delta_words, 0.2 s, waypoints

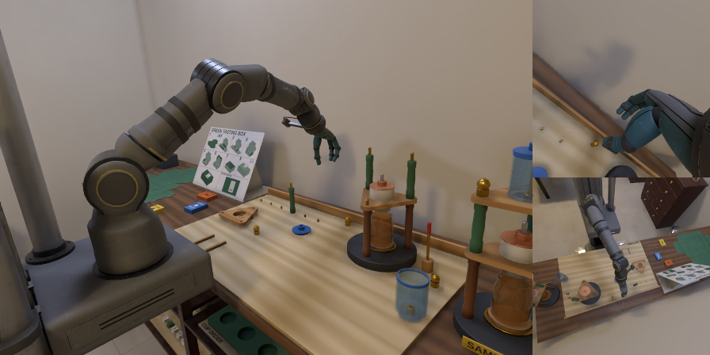R 165 264 993, 0 100 0, 81 0 58, 44, tips 13 11 104, 18 67 106, 3 67 105. Base. Camera 492, -2 30 95, 100 8 0

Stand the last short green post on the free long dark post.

R left 48 down 38 away 48 ccw 3 open 1t500500500i500500500m500500500 B500501500
